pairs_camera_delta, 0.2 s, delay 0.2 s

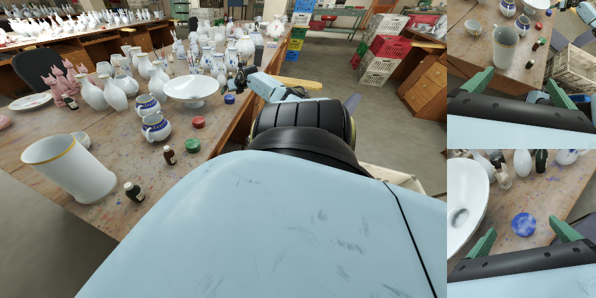R 49 -336 859, -28 -3 96, 92 -28 26, 110. L -437 78 160, 26 -6 96, 96 11 -26, 110. Camera 1265, 0 -69 -73

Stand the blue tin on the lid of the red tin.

R: position x=-3 y=+8 z=+26 rotation rx=+0.0 ry=-3.1 rz=-3.3 grip=-20 | L: position x=+0 y=+0 z=+0
